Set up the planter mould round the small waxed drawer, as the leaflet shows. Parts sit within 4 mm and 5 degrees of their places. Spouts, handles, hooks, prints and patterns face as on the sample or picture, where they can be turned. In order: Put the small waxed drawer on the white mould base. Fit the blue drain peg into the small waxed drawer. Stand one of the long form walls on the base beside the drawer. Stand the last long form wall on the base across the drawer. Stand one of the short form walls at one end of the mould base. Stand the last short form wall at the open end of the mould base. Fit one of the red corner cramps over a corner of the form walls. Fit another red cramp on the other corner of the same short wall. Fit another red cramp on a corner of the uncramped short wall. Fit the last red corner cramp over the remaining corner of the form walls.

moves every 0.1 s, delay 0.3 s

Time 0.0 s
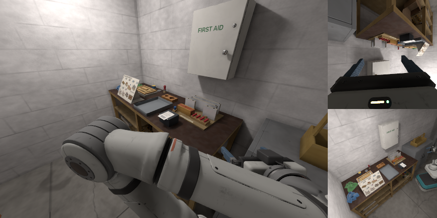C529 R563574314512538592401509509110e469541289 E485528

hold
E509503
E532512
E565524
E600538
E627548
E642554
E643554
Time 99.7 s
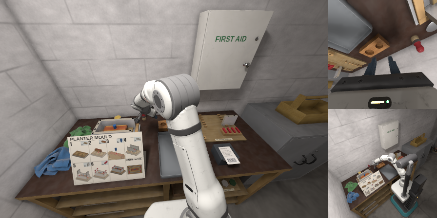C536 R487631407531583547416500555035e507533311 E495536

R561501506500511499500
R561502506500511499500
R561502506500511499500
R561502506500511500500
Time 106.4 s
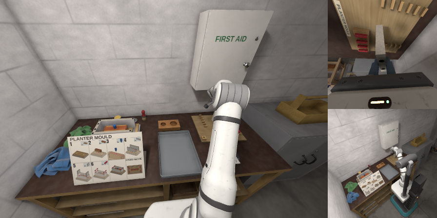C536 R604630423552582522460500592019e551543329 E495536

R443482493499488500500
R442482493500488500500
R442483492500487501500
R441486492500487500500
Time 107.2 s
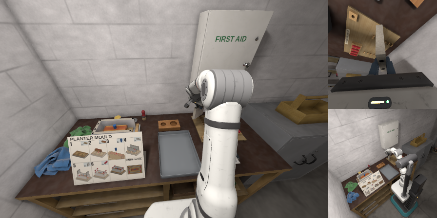C536 R557617417541582539431501572019e533529310 E495536

R439500492500487500500
R439500492500487500500
R439499491500487500500
R439499491500487501500
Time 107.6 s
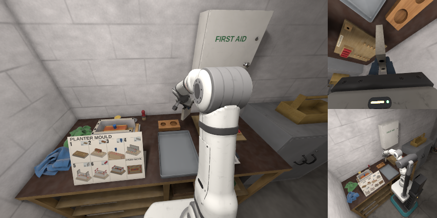C536 R536617414534583545420500560019e526527305 E495536

R439499491500487500500
R439500491500487500500
R439500491500487500500
R439500491499487501500
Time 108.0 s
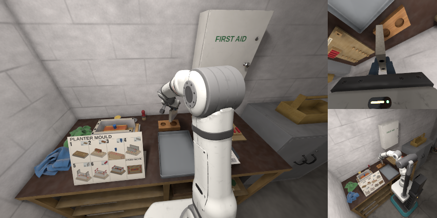C536 R508616410525582551410501543019e520526302 E495536

R439499491499487501500
R439500491500487500500
R439499491501487500500
R439500490500487500500
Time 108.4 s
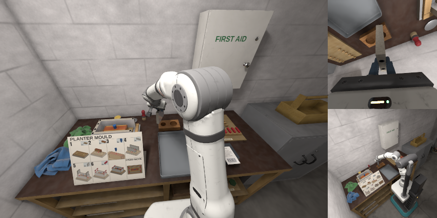C536 R486617407516583554404501528019e514527301 E495536

R439499490500487501500
R440500490500487501500
R447503491500487500500
R457506493500489500500
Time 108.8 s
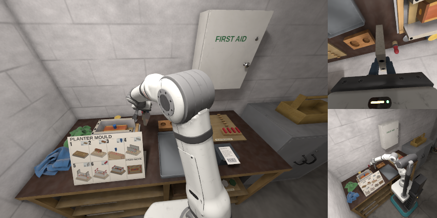C536 R462617403507583556401501510019e506529302 E495536

R472508496500492501500
R484507498500495501500
R494504499
R498501499500499500500
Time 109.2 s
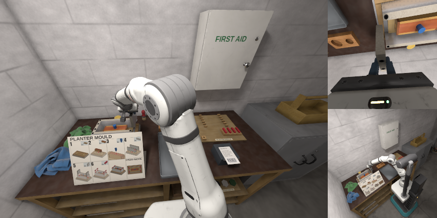C536 R441618400497583556400501494019e499533303 E495536

hold
hold
hold
hold
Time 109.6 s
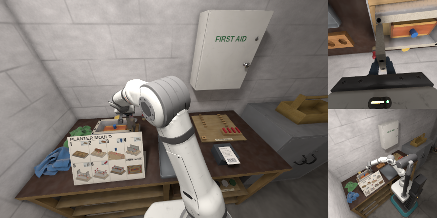C536 R439620399495583556400501490019e498533304 E495536

hold
R500501500
R500504500
R501510500
R501516500
R501524500
R500531499
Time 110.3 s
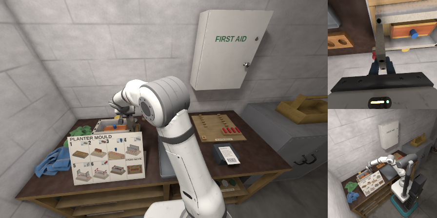C536 R439622400495583556400500490019e498533305 E495536

R500536499
R500536499
R500530500
R500522500
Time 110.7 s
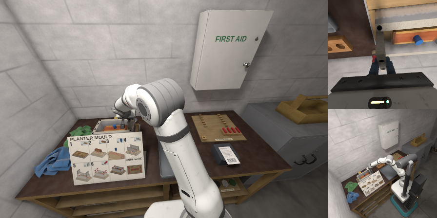C536 R439636399495583556400500490019e495536308 E495536

R500516499
R500513499
R500509499
R500505500
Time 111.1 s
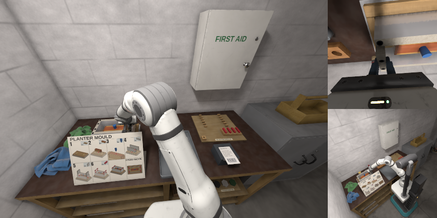C536 R439644399495583556400500490019e491540312 E495536

R500502500
hold
hold
hold
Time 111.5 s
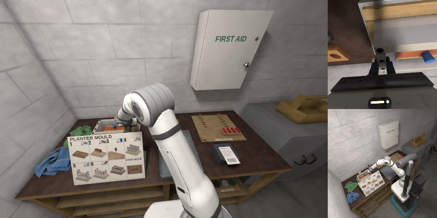C536 R439647399495583556400500490019e490541313 E495536

R500499500500500500513
hold
hold
hold
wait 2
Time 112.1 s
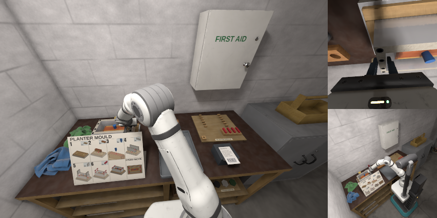C536 R439647400495583556400500490032e490541313 E495536

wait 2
R500495500
R501488499
R502477499500501500500
R504470499499502500493
R510470499498505500500
R518476499496508500500
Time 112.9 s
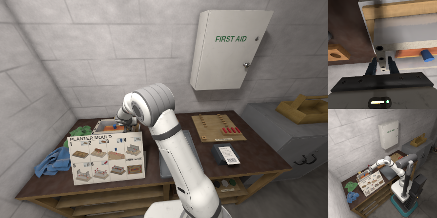C536 R439644399495583556400500490032e492539311 E495536

R528486499495513500500
R534494498493516500500
R538499497493518500500
R539500497492518501500
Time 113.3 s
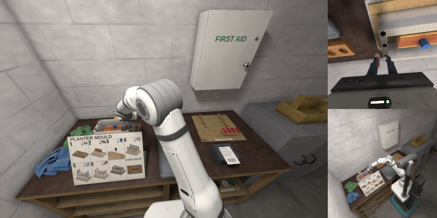C536 R446633399501585552400500502025e497535308 E495536

R539500497492518502500
R539500497493518502500
R538500497493518502500
R538500496493518503500
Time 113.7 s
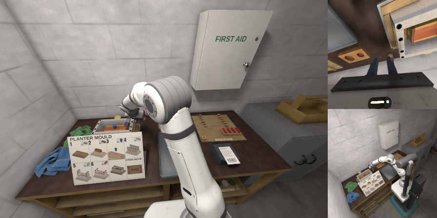C536 R461633398511590541403500526025e502534308 E495536

R538500497493519504500
R538499497493519504500
R537499497493518504500
R537500497494518504500
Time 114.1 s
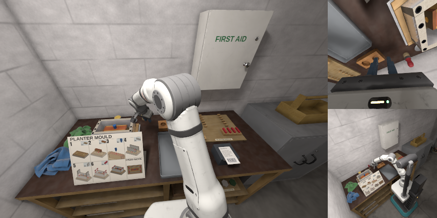C536 R475633397516594530412500547025e508532309 E495536

R537500497495518504500
R536499497495518505500
R536499497495518506500
R536499497495518506500
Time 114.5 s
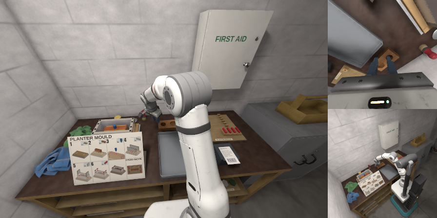C536 R490633395516597518427500568025e514531311 E495536

R536500498495518506500
R536500498496518506500
R536499498497518506500
R536499498497518507500
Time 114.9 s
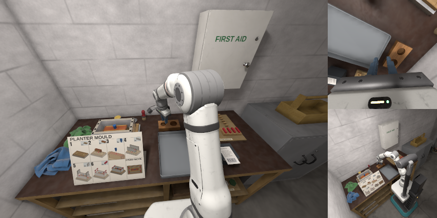C536 R506632394510599506449500586025e521530311 E495536

R535499498497518507500
R535500499498518507500
R535500499499518507500
R535501499499518507500
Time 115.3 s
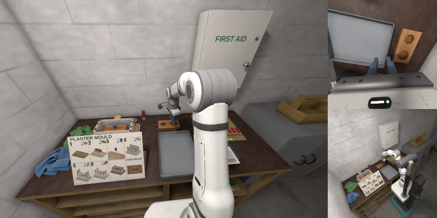C536 R519632393502600501470500595025e528530312 E495536

R535504500500518507500
R535506500500518507500
R535507500500518507500
R535507500501518508500
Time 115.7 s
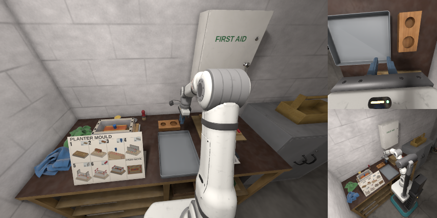C536 R533633393492600500495500600025e535530312 E495536

R534507500502518508500
R535507500502518507500
R535507501502518507500
R535507501503518507500
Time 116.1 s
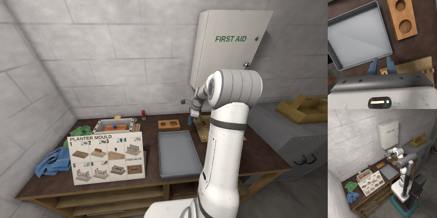C536 R547636393481598504520500598025e543531312 E495536

R535507501503518506500
R536506501504518506500
R536507502504519506500
R536507502505519506500
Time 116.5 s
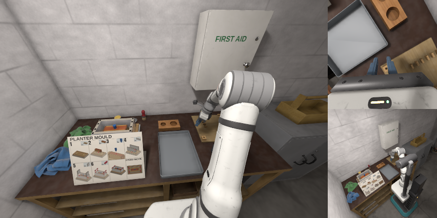C536 R561638393474596513544500590025e551532312 E495536

R536507501505518505500
R536506501505518505500
R537506502505518505500
R537506502506518505500
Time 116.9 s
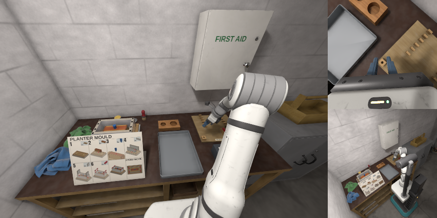C536 R575641394471592526566500575025e558534312 E495536

R538506502507518504500
R538507502507518503500
R537507502507518503500
R537506501507518503500
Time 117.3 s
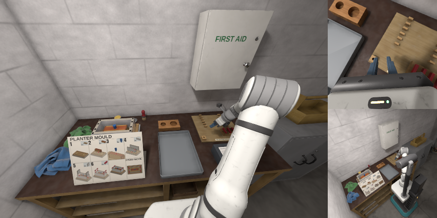C536 R590644395473587540583500556025e565536311 E495536

R538506501507519502500
R539506501507518502500
R536506501507517501500
R532505501506515501500
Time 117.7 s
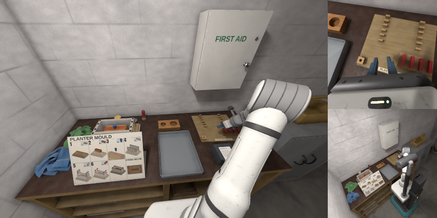C536 R606647395481582555594500533025e572538310 E495536

R523503500505511500500
R515502501503507500500
R507501500501504500500
R503500500
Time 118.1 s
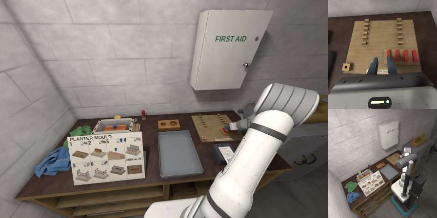C536 R619649396493576565599500511025e577540310 E495536

hold
R500500500
hold
hold
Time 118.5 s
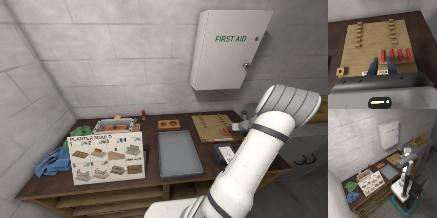C536 R622649396496575566600500506025e577541310 E495536

hold
R500505504
R499512508
R499523514
R499528518
R499529516
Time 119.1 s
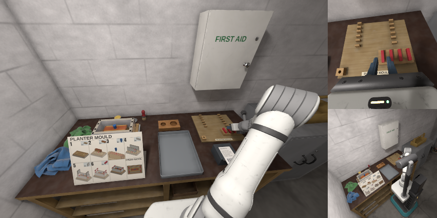C536 R622651397496575566600500506025e578542312 E495536

R499524512
R500516506
R500510504
R500504502
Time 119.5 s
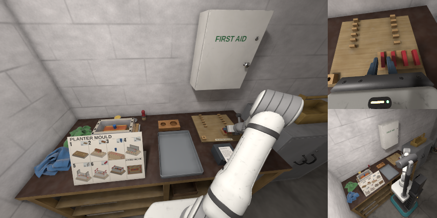C536 R622662403496575566600500507025e582550319 E495536

hold
hold
R500500500501500500475
hold
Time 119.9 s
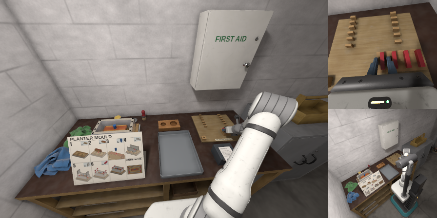C536 R622665405496575566600499506025e583551321 E495536

R500500499500500500500
hold
hold
hold
hold
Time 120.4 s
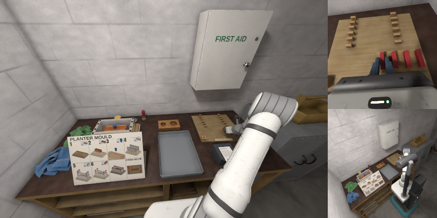C536 R622665404496575566600500506012e583551320 E495536

hold
R500494500
R499488500
R494478500
R486472500499500500500
R473471499498500500500
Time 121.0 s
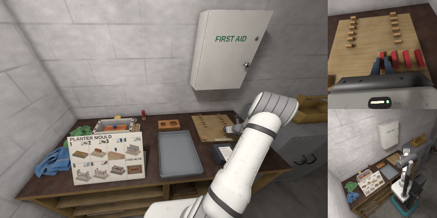C536 R621662404496575566600500506012e582550320 E495536

R461473499497500500500
R452476499496500500500
R447478499495499500500
R445480499495499500500
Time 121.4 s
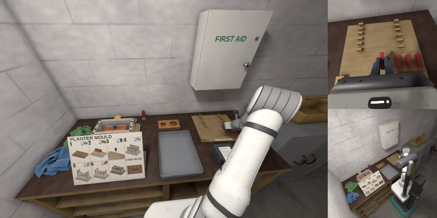C536 R612652404497576565600499506012e573542315 E495536

R445480499496500500500
R445480499496500500500
R445480499495499500500
R446480499495499500500
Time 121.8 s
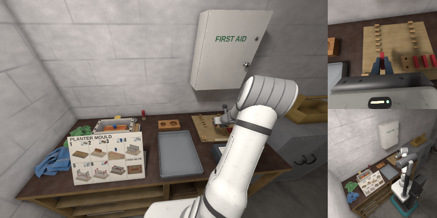C536 R590644404497580560600499506012e559533310 E495536

R445480499495500500500
R445480498496500500500
R445480499496500500500
R445483499496500501500
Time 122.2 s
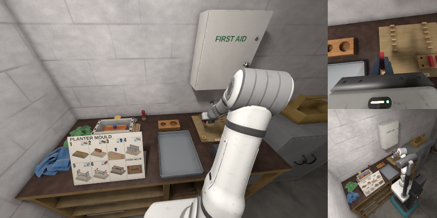C536 R568636403497584554600499507012e546527304 E495536

R444487499497500501500
R443493499
R442496499
R442499500
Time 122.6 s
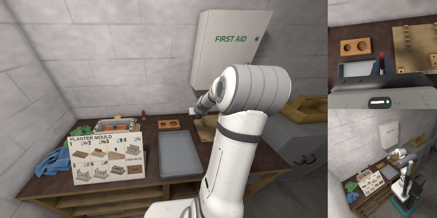C536 R546629403497586550600499507012e537525299 E495536

R441500500
R441500500
R441500499500499500500
R441500499
